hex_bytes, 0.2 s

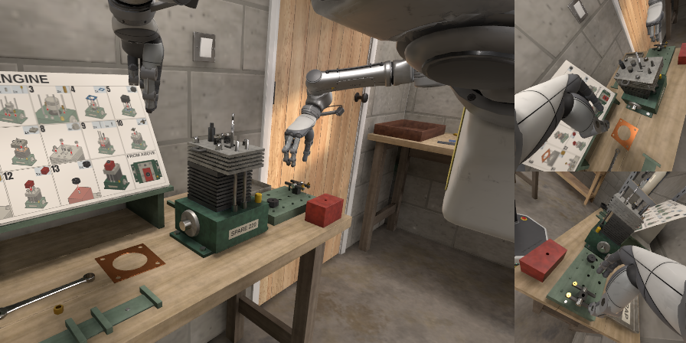R 152 277 1059, 0 100 0, -69 0 -72, 64, tips 12 11 134, 26 90 136, 7 91 135, -11 43 71. L -185 70 611, 0 100 0, 20 -1 -98, 11, tips 15 -31 134, 17 -70 136, 6 -47 80, -11 -43 71. Base. Camera 422, 2 29 96, 100 -6 0

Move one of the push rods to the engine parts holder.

8008008008008008006277F87E78067F18268087FA7BA7EC800800800800800800800800800E56800800800800800800800800800800800800800800800
